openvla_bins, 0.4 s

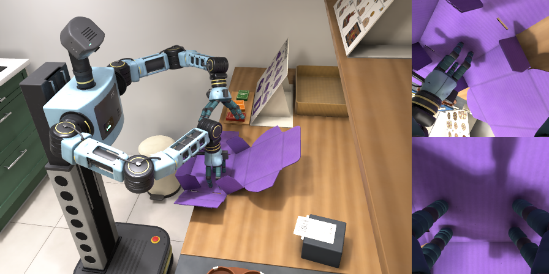R 43 152 1448, 14 82 56, 19 -58 79, 68, tips 18 -42 131, 19 42 131, -19 42 131, -19 -42 131. L 64 -62 1504, 9 99 5, 86 -10 51, 112, tips 19 88 118, 19 -88 118, -19 -88 118, -19 87 118. Base. Camera 1838, -6 -82 -58

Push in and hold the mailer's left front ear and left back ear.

128 128 128 128 128 128 150 128 128 128 128 128 128 128 128 128 128 128 128 134 128 123 108 182 137 255 128 128 128 128 128 128 128 128 128 128 128 128 128 128 128
